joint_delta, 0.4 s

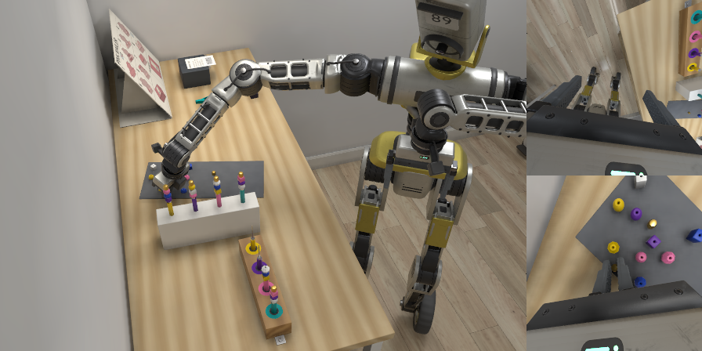R joints 70 83 -106 57 83 -57 -89, 282 -734 21, -12 -36 -93, -95 31 0, 12. L joints 115 7 -89 83 -66 97 -103, 402 -33 340, 0 0 -100, 0 -100 0, 110. Torso joints 476. Base. Camera 1224 -125 1113, -69 -21 -69, -28 96 -2

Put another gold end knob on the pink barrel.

R540538533546458440500496 L500500500501500500500500 B500500500
